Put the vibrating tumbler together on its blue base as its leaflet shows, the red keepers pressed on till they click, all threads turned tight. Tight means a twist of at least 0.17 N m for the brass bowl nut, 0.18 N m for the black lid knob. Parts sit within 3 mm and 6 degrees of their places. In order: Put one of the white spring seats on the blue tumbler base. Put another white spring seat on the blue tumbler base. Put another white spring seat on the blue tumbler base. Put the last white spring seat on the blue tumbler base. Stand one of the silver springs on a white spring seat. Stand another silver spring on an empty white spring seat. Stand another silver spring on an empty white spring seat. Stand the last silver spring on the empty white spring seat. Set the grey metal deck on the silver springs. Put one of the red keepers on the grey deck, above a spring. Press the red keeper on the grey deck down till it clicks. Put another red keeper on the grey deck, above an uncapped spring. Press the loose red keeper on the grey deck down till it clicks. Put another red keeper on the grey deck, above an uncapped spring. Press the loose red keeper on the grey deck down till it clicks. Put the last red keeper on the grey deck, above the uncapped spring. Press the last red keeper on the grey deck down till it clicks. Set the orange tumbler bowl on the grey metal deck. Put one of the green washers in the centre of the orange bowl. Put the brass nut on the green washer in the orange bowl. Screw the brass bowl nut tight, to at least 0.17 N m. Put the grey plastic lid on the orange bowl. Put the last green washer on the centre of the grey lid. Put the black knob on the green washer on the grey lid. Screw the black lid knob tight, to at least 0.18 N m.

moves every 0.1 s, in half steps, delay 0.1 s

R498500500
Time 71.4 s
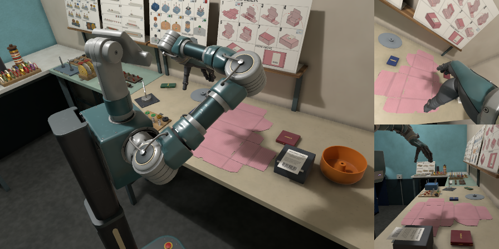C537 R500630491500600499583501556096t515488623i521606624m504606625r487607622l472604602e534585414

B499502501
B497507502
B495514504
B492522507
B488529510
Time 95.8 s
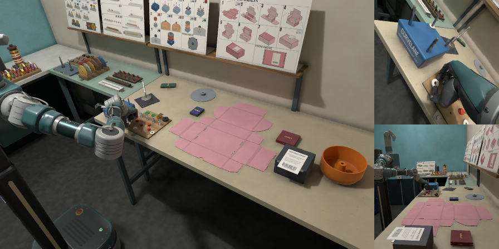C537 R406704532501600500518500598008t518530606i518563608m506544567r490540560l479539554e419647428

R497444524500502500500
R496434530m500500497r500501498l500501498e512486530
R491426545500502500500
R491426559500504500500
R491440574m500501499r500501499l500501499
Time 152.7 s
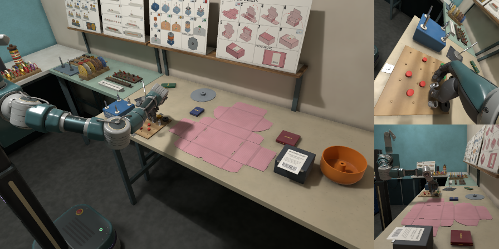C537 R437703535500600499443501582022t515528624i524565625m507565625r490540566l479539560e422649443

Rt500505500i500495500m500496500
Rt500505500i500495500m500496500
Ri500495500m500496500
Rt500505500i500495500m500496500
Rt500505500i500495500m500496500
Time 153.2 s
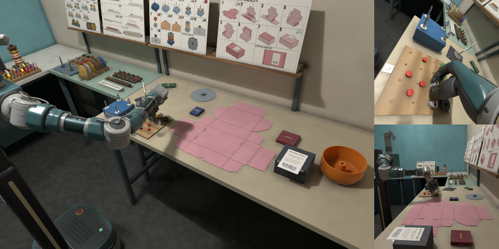C537 R437703535500600499443501582010t515534625i524558625m507560625r490540566l479539560e422649443

Rt499500500i500495500m499500500
Rt500503499i499499500m500499500
Rt500508497i499498499m500497499r500500499l500500499
Rt502513496i499497498m500495498r500500497l500500497
R498498500t501510497m499496498l501500497
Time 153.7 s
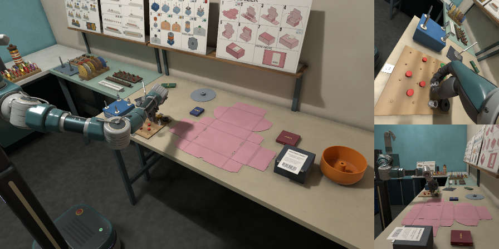C537 R437703535500600499443501582007t515536624i524556626m507559626r490540565l479539558e422649443

R498490500r500500497
R496480499r500500497l501501498
R492474501l500500498
R488472500500502500500r500500497l500500498
R479462503500508500500i498495498m500496498r500500497l500500498
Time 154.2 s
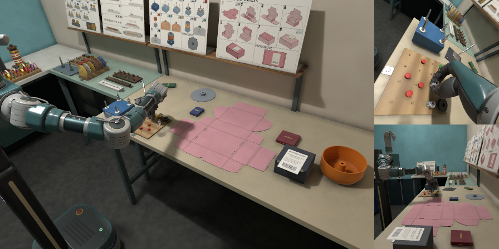C537 R436698536500600499443501582006t515537624i524556625m506559625r490540561l479539555e422648443

R469452506500520500500t502509497l500501498e503476480
R458436508500542500500r500501497l500501498
R448428511500564500500l500501498
R444434510502574500500t501510497i499494498
R442446512502576500500t501511497m500496498r500501499l500501499
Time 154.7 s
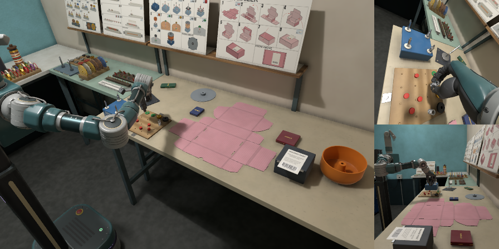C537 R426683538501600499481501598006t515537624i523557625m506558625r490540557l478541552e422641434

R439460513500576500500
R433472514500576502500m500495498r499502499
R429480516502578502500
R418486518502582500500
R410490521500586500500
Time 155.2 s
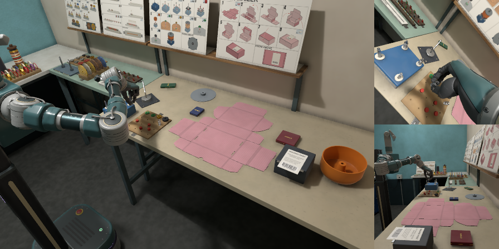C537 R409676541500600499548501588006t515537624i524557625m506558625r490542556l478542551e423641442

R410492521500574500500
R418494518500554500500
R435496513498528500500
R452496509498510500500e492500553
R473498504e496494526
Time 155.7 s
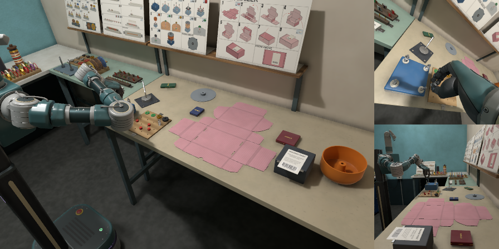C537 R391674546500600500579500561006t515537624i524557625m506558625r490542556l478542551e422646468

R488500500e499496508
Re500498500
hold
hold
R496508499
R494514499
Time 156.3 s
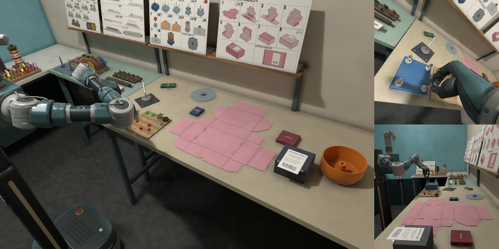C537 R389674546500600500579500561006t515537624i524557625m506558625r490542556l478542551e422645469

R494516499
R496512499
R496510499
R496508499
R498508500
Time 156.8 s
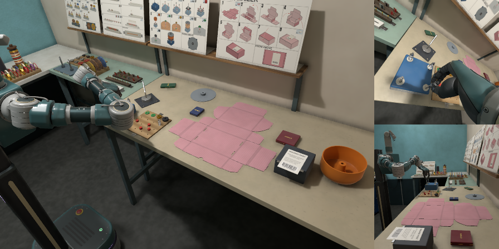C537 R389678546500600500579500561006t515537624i524557625m506558625r490542556l478542551e422647468

R498508500
R498508500
R496508499
hold
hold
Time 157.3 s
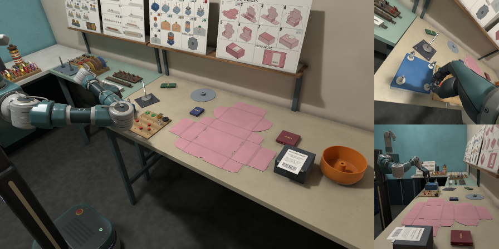C537 R389680546500600500579500561006t515537624i524557625m506558625r490542556l478542551e421648468

hold
R498508500
R498518500
R498526500
R498526500
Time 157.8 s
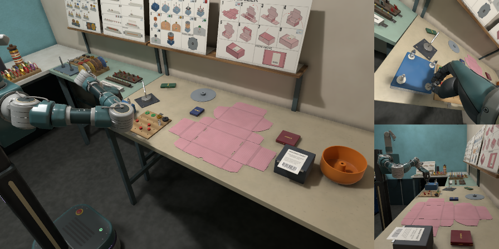C537 R389684546500600500579500561006t515537624i524557625m506558625r490542556l478542551e421650467

R498522500
R498518500
R498514500
R498510500
hold
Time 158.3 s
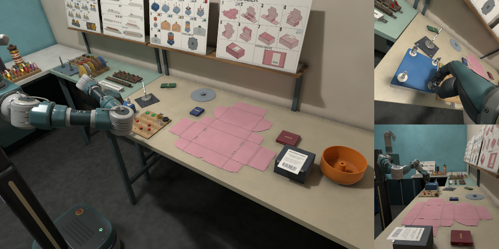C537 R389688546500600500579500561006t515537624i524556625m506558625r490542556l478542551e421652466

R496502499
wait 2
Rt501505498i499497499m500498499
Rt500499500i500499500m500499500
Ri500501500m500501500
R498498500t500499500i500502500m500502500
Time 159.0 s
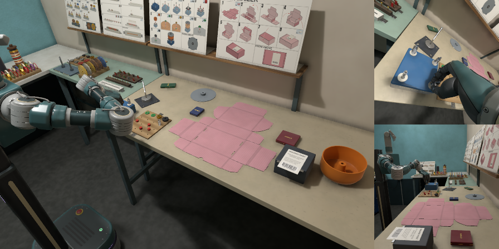C537 R389689546500600500579500561007t515535625i524557625m506558625r490542556l478542551e421652466

R498490500t500498500i500503500m500503500
R498476500t500497500i500503500m500503500
R496460499t500491500i500509500m500509500r500500503l500499501e505476507
R496452499t500493500m500507500r500499504l501498505
R496456499i500506500m500504500r500497504l500499504
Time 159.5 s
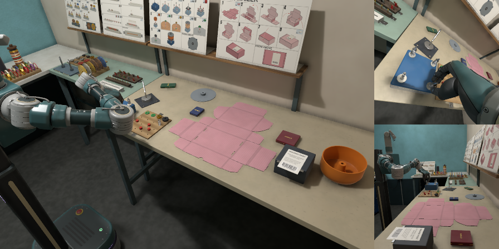C537 R389683545500600500579500561020t515530625i524564625m506565625r490542558l478541552e421648467

R498468500r500499505l500499503
R498478500l500500502
R500486500r500500504
R511490496500498500500l501500502
R526492490r500500502
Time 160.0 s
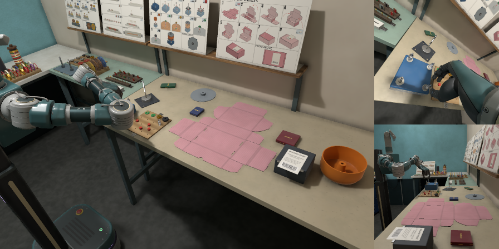C537 R389676546500600500579500562026t515527625i524567625m506567625r490540564l478540557e422646467

R545494482500496498500l500500502
R561498481500494498500r500500501l500500502
R578498475500492500500
R589498471500490500500
R595498470500488500500e500474405
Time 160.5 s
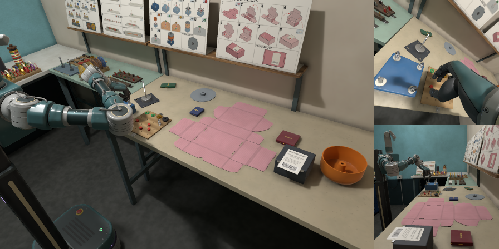C537 R405676541500600499575500566026t515527625i524567625m506567625r490540566l478540559e424643449

R598500468500488500500
R598510468500488500500
R593524469500488498500
R585542474502490498500
R574552477502492500500
